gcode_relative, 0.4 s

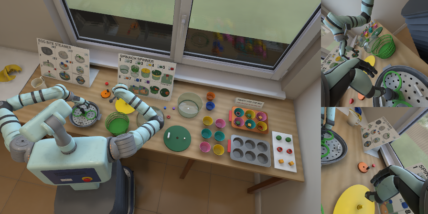R 521 -138 145, 0 -1 -100, 89 46 0, 24, tips 12 21 104, 17 57 105, 3 57 105. L 446 81 143, 0 0 -100, -4 100 0, 38, tips 13 -14 104, 17 -65 105, 3 -64 105. Base. Camera -292 -352 1354, 51 -6 -86, -6 -100 3

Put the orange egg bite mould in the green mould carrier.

T1 G91 G1 X0.0 Y-1.3 Z-0.5
T2 G91 G1 X-0.2 Y-1.1 Z0.2 A0.1 B0.0 C0.0 S37.9
M100 (base) -21.7 -81.0 -0.2
